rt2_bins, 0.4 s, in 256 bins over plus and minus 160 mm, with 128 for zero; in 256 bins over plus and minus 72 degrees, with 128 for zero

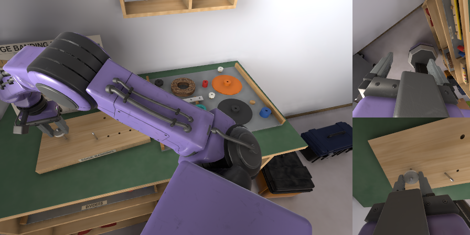R 624 -174 885, 0 0 -100, -71 -71 0, 39. L 428 277 950, 0 0 -100, 0 -100 0, 94. Base. Head -62 51. Camera 86 -67 1385, 30 -56 -77, -88 -47 0

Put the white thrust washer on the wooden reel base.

0 128 128 120 128 128 128 253 128 128 128 128 128 128 0 128 128 128 128 128
